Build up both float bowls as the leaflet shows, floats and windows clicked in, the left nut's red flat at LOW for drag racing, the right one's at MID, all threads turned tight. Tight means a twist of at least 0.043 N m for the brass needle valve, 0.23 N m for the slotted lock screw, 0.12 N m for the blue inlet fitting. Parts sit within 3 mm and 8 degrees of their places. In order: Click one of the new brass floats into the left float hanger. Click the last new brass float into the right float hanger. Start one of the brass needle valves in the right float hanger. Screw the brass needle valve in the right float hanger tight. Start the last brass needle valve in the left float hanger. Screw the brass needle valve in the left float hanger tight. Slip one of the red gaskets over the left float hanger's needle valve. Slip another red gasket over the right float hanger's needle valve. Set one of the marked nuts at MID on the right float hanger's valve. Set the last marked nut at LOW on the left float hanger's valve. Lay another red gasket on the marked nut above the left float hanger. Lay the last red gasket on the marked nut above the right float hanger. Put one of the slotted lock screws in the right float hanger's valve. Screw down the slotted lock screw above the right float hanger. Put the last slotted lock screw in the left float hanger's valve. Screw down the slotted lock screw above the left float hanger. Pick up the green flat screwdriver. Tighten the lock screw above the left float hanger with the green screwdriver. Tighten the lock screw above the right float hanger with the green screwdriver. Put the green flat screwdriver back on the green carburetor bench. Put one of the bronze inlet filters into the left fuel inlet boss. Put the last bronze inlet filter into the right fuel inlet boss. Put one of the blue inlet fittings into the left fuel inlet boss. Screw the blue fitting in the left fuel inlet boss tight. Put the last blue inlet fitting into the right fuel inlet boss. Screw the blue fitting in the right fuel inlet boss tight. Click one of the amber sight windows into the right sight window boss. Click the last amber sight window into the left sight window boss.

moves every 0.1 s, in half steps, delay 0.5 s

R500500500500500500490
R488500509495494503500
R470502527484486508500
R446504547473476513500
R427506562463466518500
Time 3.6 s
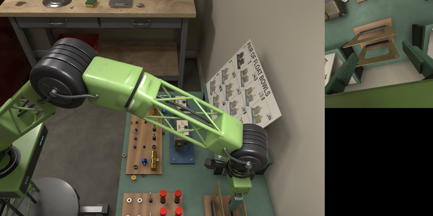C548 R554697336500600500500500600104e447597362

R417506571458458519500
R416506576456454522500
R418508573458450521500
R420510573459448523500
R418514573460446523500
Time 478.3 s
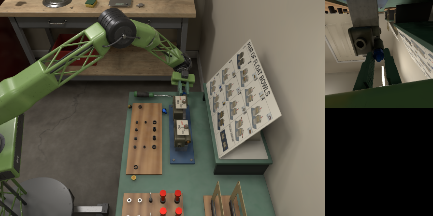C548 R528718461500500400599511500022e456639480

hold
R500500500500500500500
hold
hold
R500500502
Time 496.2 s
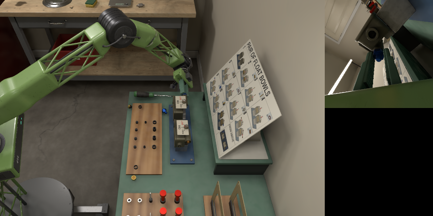C548 R528718461500500400565576500022e456639480

R498502502500500420500
R498502502500500424500
R498502502501500452500
R498502502500500484500
hold
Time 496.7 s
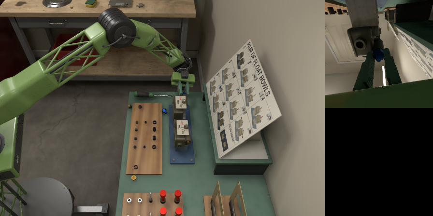C548 R528718461500500400600509500022e456639480

hold
R500500500500500500500
hold
R500500502
hold
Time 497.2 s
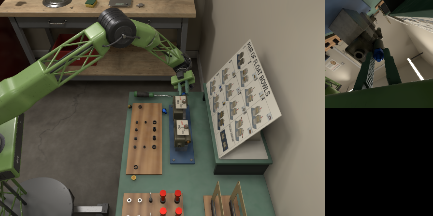C548 R528718460500500400590457500022e456639480

R500500500
hold
hold
hold
R500500502500500500511
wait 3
R500500498500500506500
R500500498499500532500
R500502500501500558500
R500502500500500572500
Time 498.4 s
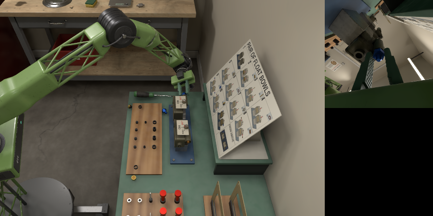C548 R528718461500500400590457500030e456639480

R498500500500500576500
R500500500500500576500
R500500500500500576500
R500502500500502578500
R500500500500502578500
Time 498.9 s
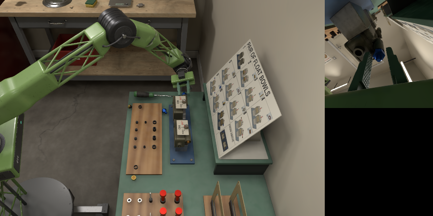C548 R528718460500500400596473500033e456639480

R500500500500500578500
R500498500500500578500
R500500500500500578500
R500502500500500578500
R500500500500500576500
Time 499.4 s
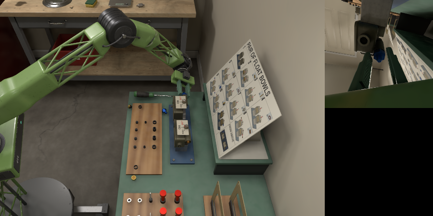C548 R528718461500500400586551500033e456639480

R500500500500500576500
R500500500500500578500
R500500500500500578500
R500500500500500578500
R500500500500500578500
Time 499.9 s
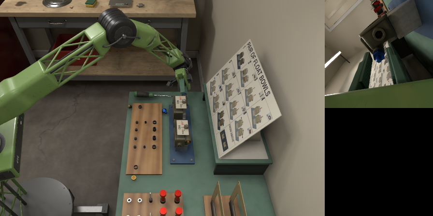C548 R528718460500500400527596500033e456639480

R500500500500500578500
R500500500500500576500
R500500500500500572500
R500500500501500544500
R500500500500500514500
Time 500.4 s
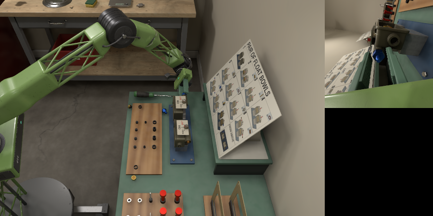C548 R528718460500500400454589500033e456639480

hold
R500500500500500500484
hold
hold
hold
